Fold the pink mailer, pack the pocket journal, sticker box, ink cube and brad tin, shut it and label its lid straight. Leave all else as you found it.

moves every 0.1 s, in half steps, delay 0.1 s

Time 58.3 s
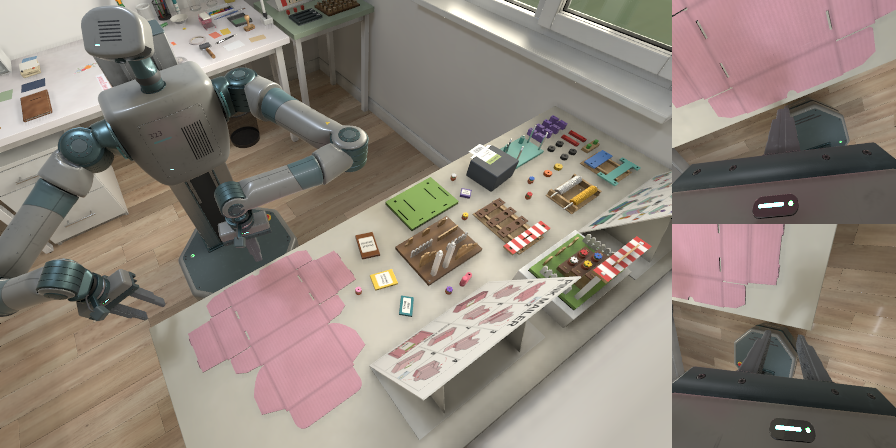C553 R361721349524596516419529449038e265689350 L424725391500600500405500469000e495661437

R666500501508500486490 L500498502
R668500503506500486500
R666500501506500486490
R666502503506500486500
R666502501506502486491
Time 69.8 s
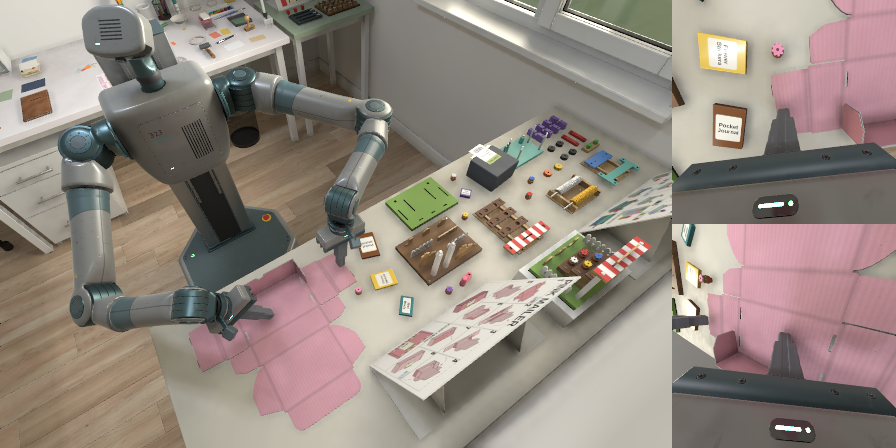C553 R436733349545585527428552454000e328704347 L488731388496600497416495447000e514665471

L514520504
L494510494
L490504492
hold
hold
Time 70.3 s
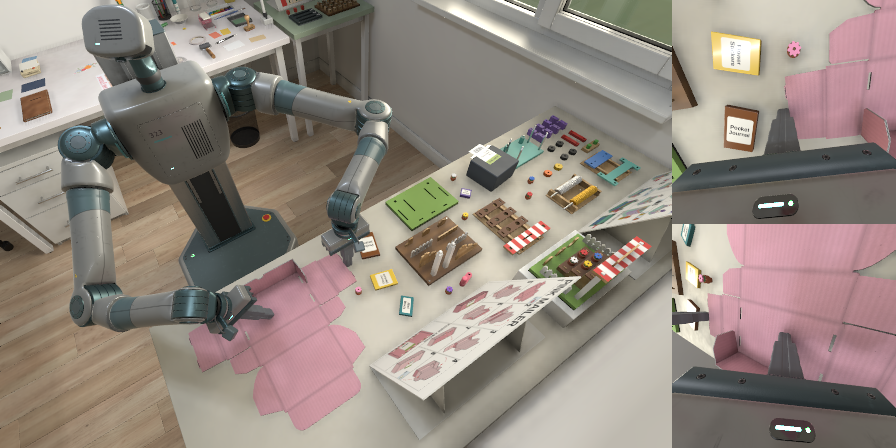C553 R436733349545585527428552454000e328704347 L491734389500600500415500447000e514665470

L498498492
L502492486500502500500
L499480484
L495468484
L488458484
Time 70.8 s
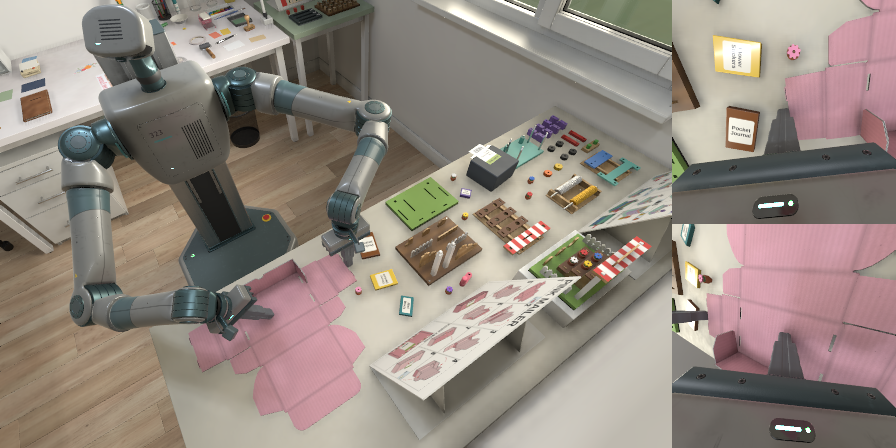C553 R436733349544585527428552454000e328704347 L491733388501600501415501447000e513665469

L481452481
L471448475
L461450471
L453456465
L449462460
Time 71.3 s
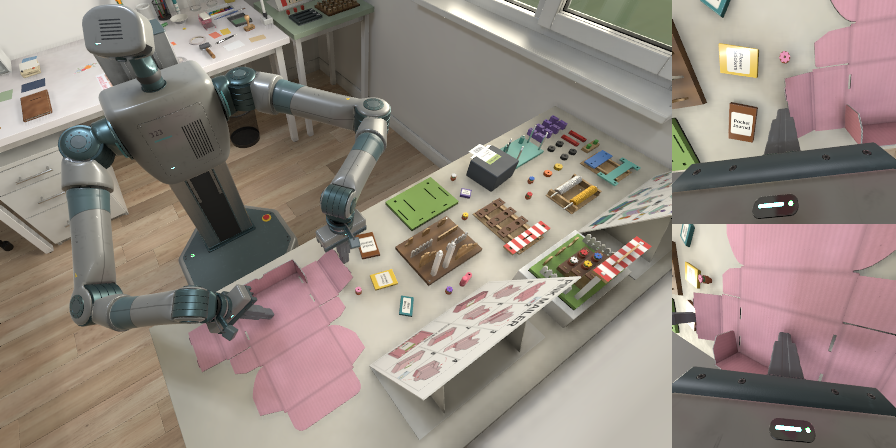C553 R436733349544586526428552454000e328704347 L488723386501600501415502447000e512661466

L461462455
L480464447
L510478428
L529496413
L535526409
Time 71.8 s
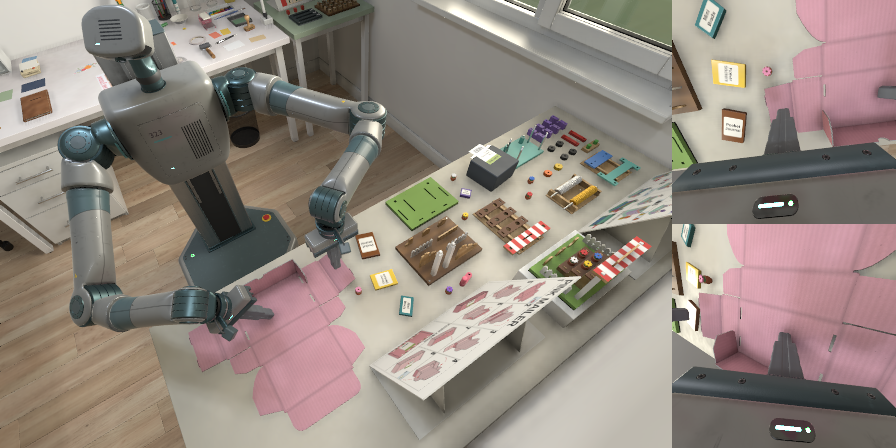C553 R436733349545585527428552455000e328705347 L484717376500600501415501447000e509657457

L533552411
L522582431
L510596452
L503584474
L500560486
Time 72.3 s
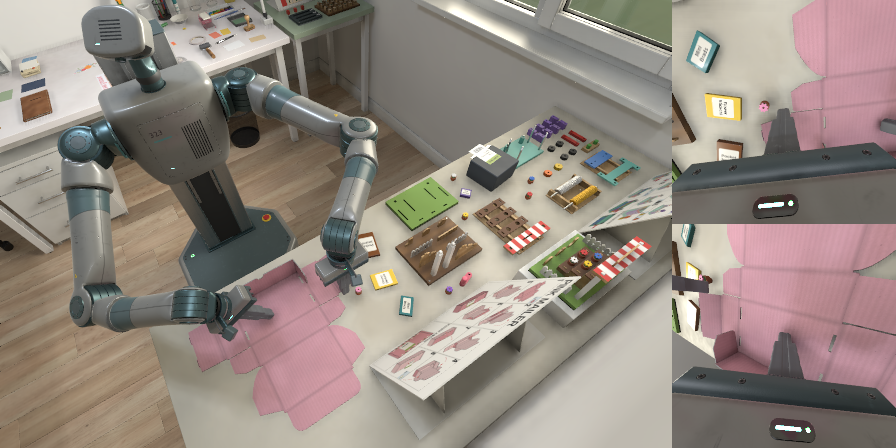C553 R436733349545585527428552455000e328705347 L488728362500600501415500447000e502662446

L494532490
L488516490
L486506490
L488500492
L490496494
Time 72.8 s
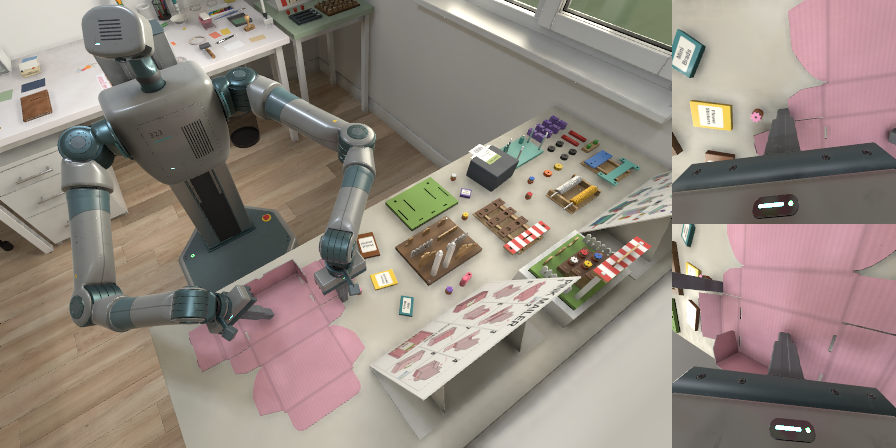C553 R436733349545585527428552454000e328705347 L487734360501600500415501447000e500665444

L490490494
L490480494
L486468492
L482458489
L476452485
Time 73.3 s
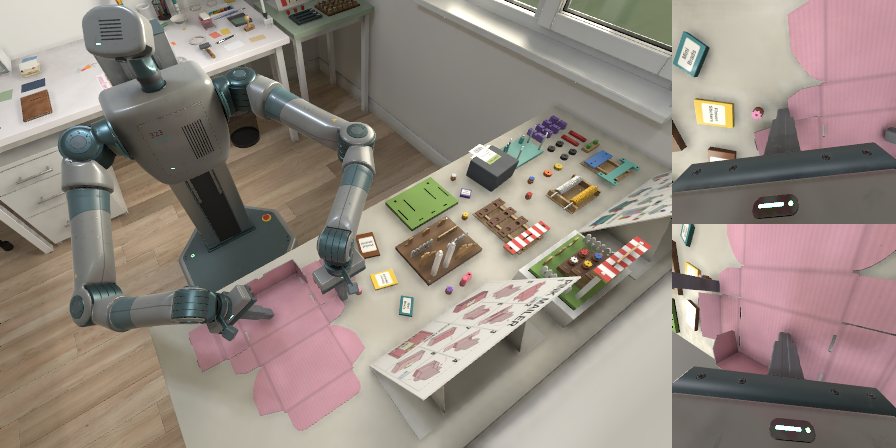C553 R436733349544585527428552454000e328704347 L487731360501600500415502447000e500664443

L465450479
L457452473498502504500
L447460468496502508500
L441474464492502514500
L435490460491500518500
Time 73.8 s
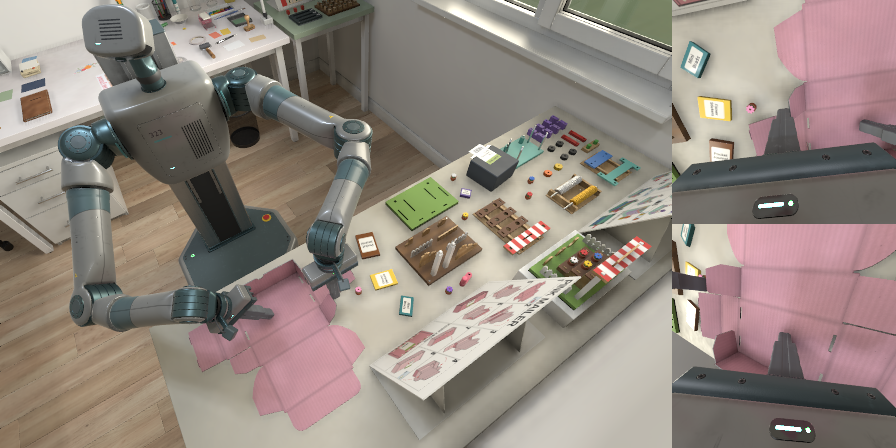C553 R436733349545585527428552454000e328704347 L481721356500600500415500448000e498659440

L437496462489500520500
L439508462487500520500
L441522464487500518500
L445538468489500516500
L453548471492500514500
